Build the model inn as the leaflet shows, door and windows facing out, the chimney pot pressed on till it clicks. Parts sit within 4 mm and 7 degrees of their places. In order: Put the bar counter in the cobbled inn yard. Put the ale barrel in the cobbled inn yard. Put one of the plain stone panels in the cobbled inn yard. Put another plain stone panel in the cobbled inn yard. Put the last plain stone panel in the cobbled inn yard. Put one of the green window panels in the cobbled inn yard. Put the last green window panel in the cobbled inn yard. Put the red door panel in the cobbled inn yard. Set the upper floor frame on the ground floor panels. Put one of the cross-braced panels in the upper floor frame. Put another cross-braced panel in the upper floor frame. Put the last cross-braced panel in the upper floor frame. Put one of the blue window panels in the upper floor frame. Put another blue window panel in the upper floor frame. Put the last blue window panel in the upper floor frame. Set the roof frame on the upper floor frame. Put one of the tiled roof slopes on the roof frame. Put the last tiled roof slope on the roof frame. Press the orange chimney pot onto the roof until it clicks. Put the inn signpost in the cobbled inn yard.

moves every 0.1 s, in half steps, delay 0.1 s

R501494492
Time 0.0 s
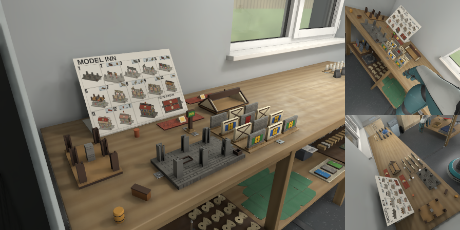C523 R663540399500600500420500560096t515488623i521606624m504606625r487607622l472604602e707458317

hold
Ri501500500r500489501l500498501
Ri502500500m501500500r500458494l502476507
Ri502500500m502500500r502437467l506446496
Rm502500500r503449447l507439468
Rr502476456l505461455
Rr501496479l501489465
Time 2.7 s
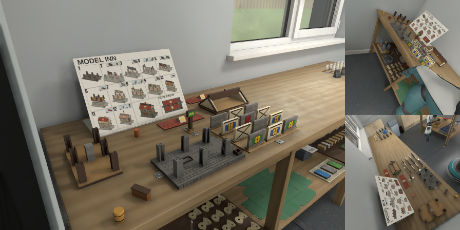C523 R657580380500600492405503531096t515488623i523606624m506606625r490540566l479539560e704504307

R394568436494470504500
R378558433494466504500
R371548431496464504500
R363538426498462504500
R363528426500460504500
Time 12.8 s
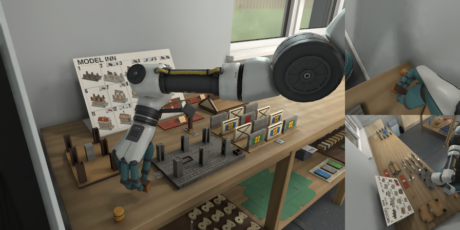C523 R481587362500600501450501414012t515533624i524560625m506561626r490540561l479539555e559524346

R519442515502536502500
R524468524502548500500r500501498l500501499
R524484524502554502500
R526494526502556502500
R528498526504556502500r499501499l500501499
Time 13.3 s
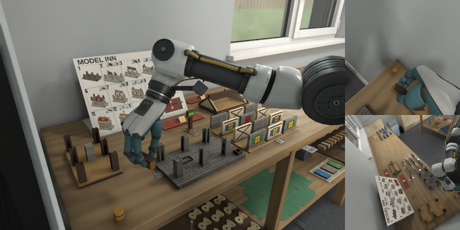C523 R486578367499600502423501436012t515533624i524560625m506561626r490541558l479540553e574534346

R526496526504556502500
R526496526504556500500
R526496528504556500500r500502499l500501499
R526498526504556500500
R526498526504556500500
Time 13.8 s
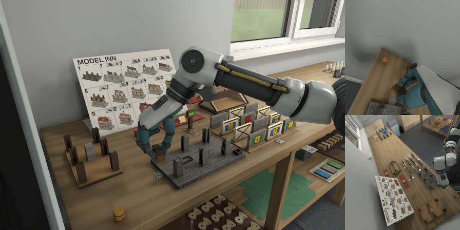C523 R492577375500600505402501479012t515533624i524560625m506561626r490542557l478542551e586540343

R526496526504556500500
R526496526504556500500
R526496526504556500500
R526496526504556498500
R526496528504556498500
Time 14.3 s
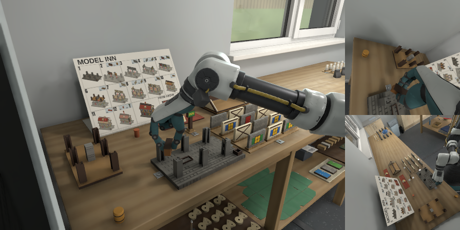C523 R499577383503600508405501531012t515533624i524560625m506561626r490543556l478542551e591543338

R524498526504556498500
R526498528504556498500
R524498526504556498500
R524502528504554498500
R520524523502548498500
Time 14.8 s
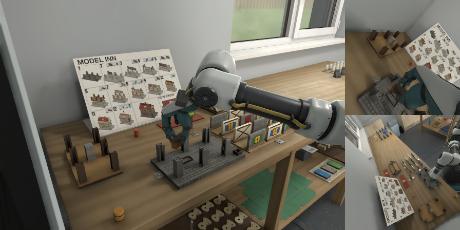C523 R505577389508599508427500568012t515533624i524560625m506561626r490543556l478542551e590543334

R517548519502538498500
R511558509502524498500
R506552502502512498500
R502534498500504500500
hold
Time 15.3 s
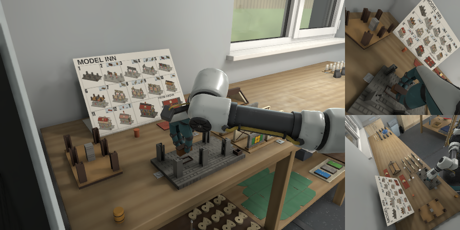C523 R508589393511599507445500583012t515533624i524560625m506561626r490543556l478542551e588543333

hold
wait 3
R500498500
hold
hold
hold
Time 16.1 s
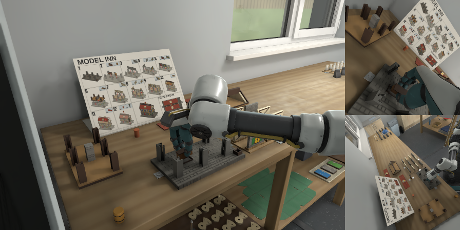C523 R508590393511599507445500583012t515533624i524560625m506561626r490543556l478542551e588543334

R498498498502502498500
R496500498504504496500
R496504496
R498508498
R500510498
R500510498
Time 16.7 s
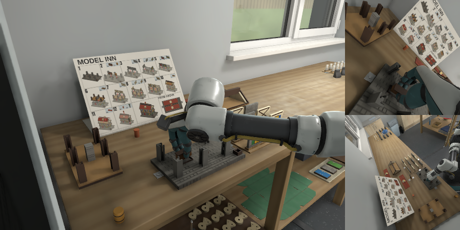C523 R507592393512599508446500584012t515533624i524560625m506561626r490543556l478542551e587543333

hold
R498500496
R498498496496500506500
R502500498493500512500
R506502500491500515500
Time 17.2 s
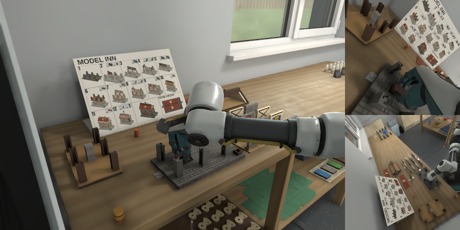C523 R507593393510599506446500584012t515533624i524560625m506560625r490543556l478542551e588543333

R506504502491500513500
R504500500493500510500
Rt502509498i500495499m500494498
hold
hold
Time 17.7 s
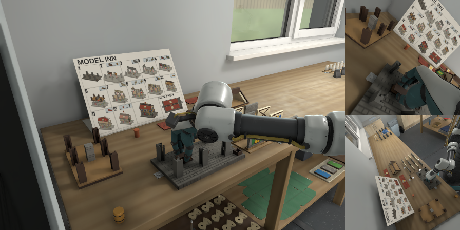C523 R508594393502600501446500584012t515533625i524560626m507560626r490543556l478542551e592543335

hold
Rt501505499i499498500m499497499
Rt499500500i499500500m499500500
Rt500498500i500502500m500502500
R500496498t500496500i500504500m501504500
Rt500490499i500511499m501510499r500499502l500499501
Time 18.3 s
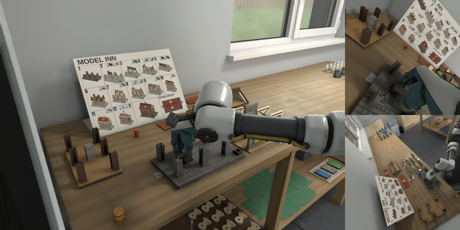C523 R507594393502600501446500584016t515531625i524562626m506562626r490543556l478542551e591543335

Rt500491499r500500504l500500503
Rt500495500i500506500m500506500r500499504l500499504
Rt500499500l501497504
Rr500497504l501498505
Rr500498504
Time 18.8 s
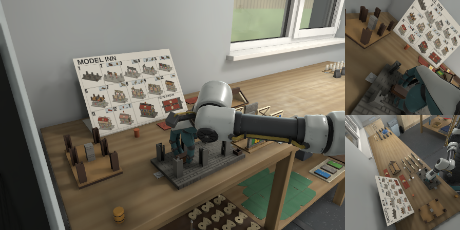C523 R507594393502600501446500584033t515523624i524571626m507571626r490541561l478539556e591543335

Rr500499505
Rr500500502l500500501
R500486498r500500502
R500466498
R498438496500498500500l501500501
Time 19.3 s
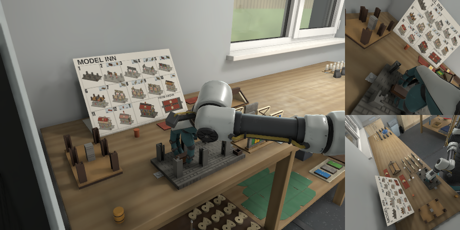C523 R507591393502600501446500584033t515523624i524571626m507571626r490540566l478539559e592543335

R497414492500494500500
R487412481500484500500
R476428466500470500500
R465456451500458500500
R460478443500450500500
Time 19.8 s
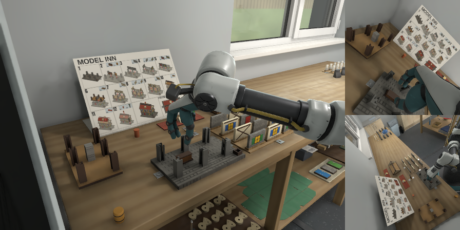C523 R504575389502600501435500576033t515523624i524571626m507571626r490540566l479539560e590543335

R458494441500448500500
R456498441498446500500
R456498443498446500500
R456498443498446502500
R458500441500446502500
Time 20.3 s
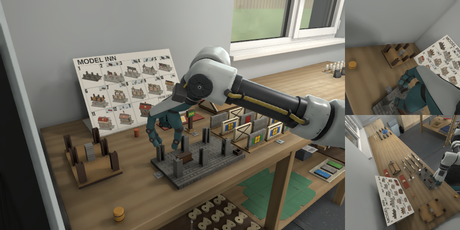C523 R494574375501600502408501540033t515523624i524571626m507571626r490540566l479539560e584542331

R458498439500446502500
R458498439500446500500
R456498441498446500500
R456498441498446500500
R458498441498446500500
